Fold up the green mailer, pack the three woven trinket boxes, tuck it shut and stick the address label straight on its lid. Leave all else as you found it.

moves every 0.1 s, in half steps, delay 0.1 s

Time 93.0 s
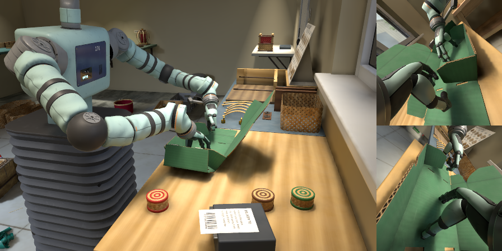C520 R504614486503600502571497571080t513493604i518586605m504586605e440561413 L520607527501597475481525595022t514485590i514436592m505463562e471566616

Rt500505502i500501500 L525468572507482517500
Ri500499500m500499500 L524470570508484518500
Rt500510502i500495501m500495501 L518480549506488513500
Rt501515503i500492502m500493501 L509492520
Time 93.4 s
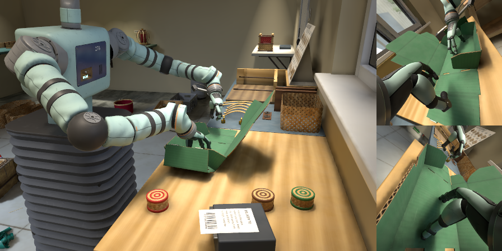C520 R504614486503600502570497571081t512493604i518585605m503589605e440561413 L525601543491597480466516593022t514485590i514436592m505463562e471557623

Rt501517504i500493502m500493502
Rt501516503
Rt501515504i500495501
Ri500496501m500494501
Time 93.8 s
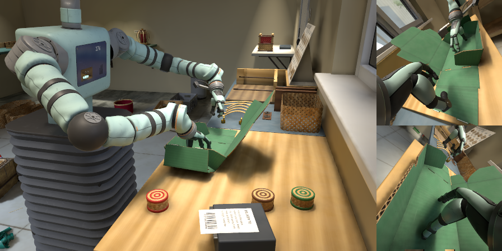C520 R505614486502600502570497571079t512493604i517581607m503588605e440561414 L526600546489598481463514592022t514485590i514436592m505463562e471555625

Rt501513503
Rt501512502i500498500m500495501 L501500497
hold
Rt501511502i500499500
Rt501511502
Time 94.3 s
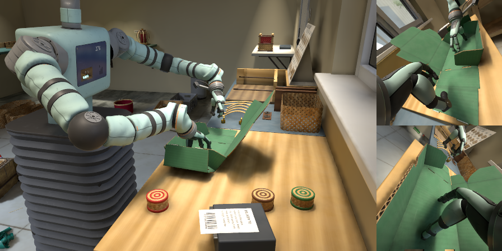C520 R505614486502600501570498571079t512492604i517580607m503588605e440561414 L526600546489598481463514592022t514485590i514436592m505463562e471555624

Rt501509502i500501500m500496501
Rt501506502i500503499m500497501 L506500498499496504500
Rt501505501i500503499 L520508496498486513500
Rt501504501i500503499 L532516494496478520500
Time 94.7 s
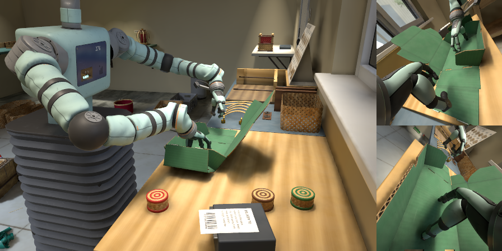C520 R505614486502600501570498571080t512492604i517581607m503588604e440561414 L527601546487597480461514591022t514485590i514436592m505463562e471555624

L534518494496474522500
Rt501504501m501498501 L534518494496474522500
Rt501504501i501504499 L536516493496474522500
Rt501503501 L536518493496474522500
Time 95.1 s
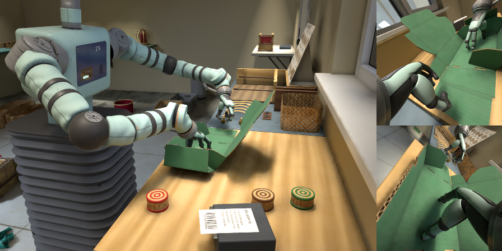C520 R505614486502600501570498571080t512492604i517581607m503587604e440561414 L535605544475593473442508581022t514485590i514436592m505463562e475557619

Rm500498501 L540516487495472523500
L543516482495472523500
L544516480496472520500
Ri500503499 L540516473495474518500
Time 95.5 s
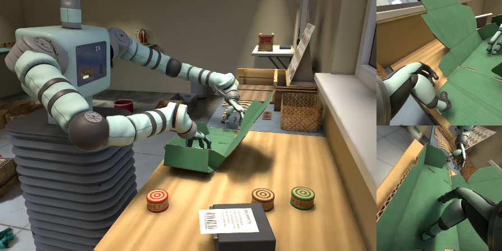C520 R505614486502600501570497571081t512491604i518582606m503588604e440561414 L543609541465586463426499567022t514485590i514436592m505463562e480559611

Rt501504501 L521520462496482514500
L504524453498488507500
Ri500503499 L488526449501494502500
L474518458502500499500
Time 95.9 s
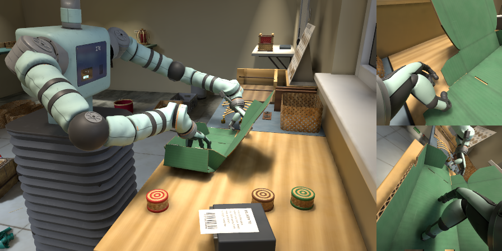C520 R505614486502600501570497571081t512491604i517582607m503588604e440561414 L547614532462582456418493558022t514485590i514436592m505463562e483562601

Rt501503501 L454498487501506496500
L443480514501514491500
Ri500504499 L449478516502524487500
L460482506503530484500
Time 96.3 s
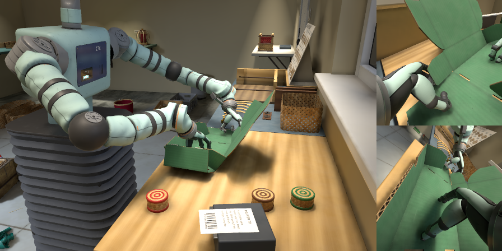C520 R505614486502600502570497571081t512491604i517581607m503588604e440561414 L537613531464584460423497563023t514485590i513436592m505463562e480562607

Rt501504501i500503499 L470486499504532480500
L480488496505532477500
L484492495505530477500i500501499
L483492493504530478500
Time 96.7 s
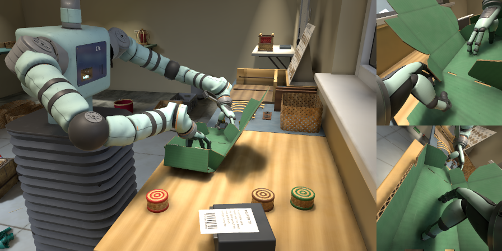C520 R505614486502600501570498571081t512491604i517583606m503588604e440561414 L532611531470591471440505580023t514485590i513436592m505463562e478562610

Rt501503501 L484492490504530478500i500501499
L488492487503530476500
L489492487503530476500
L491494484503530476500
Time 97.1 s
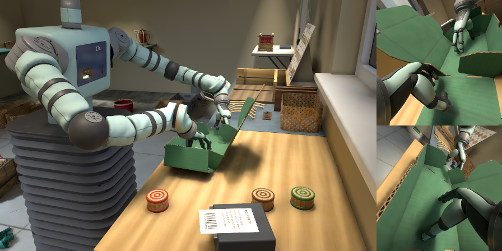C520 R505614486502600501570497571081t512491604i517584606m503588604e440561414 L529610529481596479461512591022t514485590i514437591m505463562e478562610

L492494482505530475500i500500501
L491496480505528475500
L494498475505528475500
L495498470504528473500
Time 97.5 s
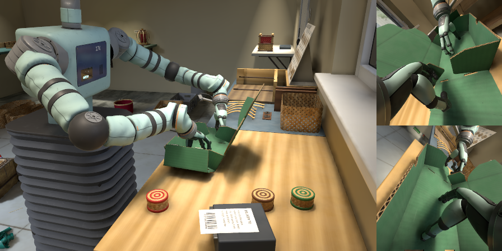C520 R505614486502600501570497571081t512491604i517584606m503588604e440561414 L528609526496599485485514598022t514485590i513437592m505463562e479563608

L496498468504526473500i500499500
L501500464504526473500
L506504460503528476500
L511510457500530479500
